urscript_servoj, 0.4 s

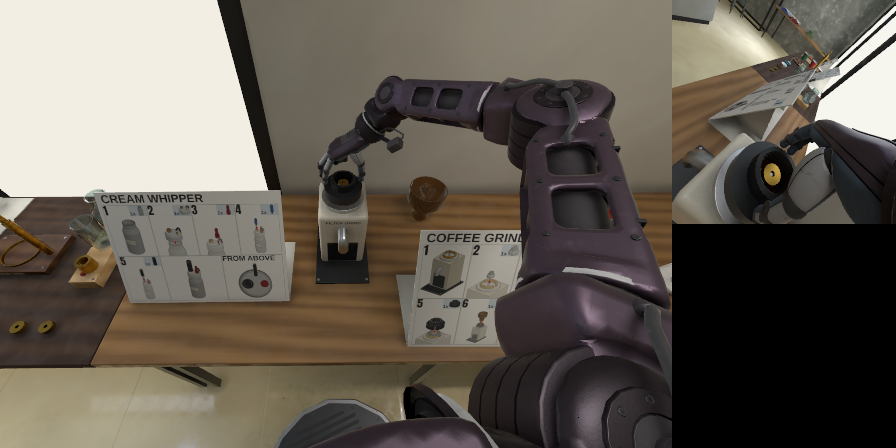R joints 99 48 -117 71 137 -54 -66, 563 -225 274, -1 -1 -100, 34 94 -1, 69, tips 13 -1 104, 21 81 106, 6 80 106, -9 36 48, -18 34 44. Torso joints 728. Base. Head -22 51. Camera 123 -31 703, 58 -23 -78, -37 -93 0
servoj([1.7335, 0.8396, -2.0411, 1.2398, 2.3987, -0.9375, -1.1588])
rq_move(35)
set_thumb([0.013, -0.001, 0.104])
set_index([0.021, 0.081, 0.106])
set_middle([0.006, 0.080, 0.106])
set_ring([-0.009, 0.036, 0.048])
set_little([-0.018, 0.034, 0.044])
set_torso([0.728])
set_base([0.000, 0.000, 0.0000])
set_head([-0.3812, 0.8938])

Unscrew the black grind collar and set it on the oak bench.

servoj([2.0608, 0.8185, -2.5163, 1.6110, 2.0172, -0.3788, -0.1257])
rq_move(32)
set_thumb([0.013, -0.002, 0.105])
set_index([0.020, 0.080, 0.106])
set_middle([0.006, 0.081, 0.106])
set_ring([-0.008, 0.033, 0.054])
set_little([-0.018, 0.034, 0.048])
set_torso([0.727])
